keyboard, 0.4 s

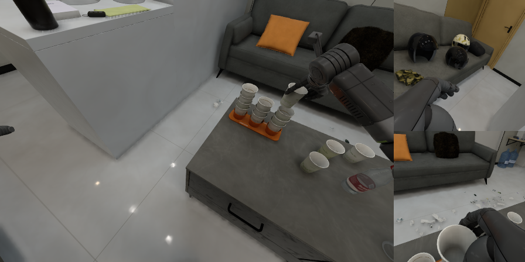R 419 312 479, -13 88 46, 96 0 26, 59, tips 15 11 125, 21 84 125, 4 85 125, -12 79 121, -28 81 110. L -357 205 123, -33 56 76, 92 0 40, 96, tips 15 12 123, 21 -106 124, 4 -106 125, -13 -107 122, -28 -104 102. Base. Camera 1030, 6 78 63, 100 -8 0

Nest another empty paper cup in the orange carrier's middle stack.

R> a44 f16 w47 q1 x4
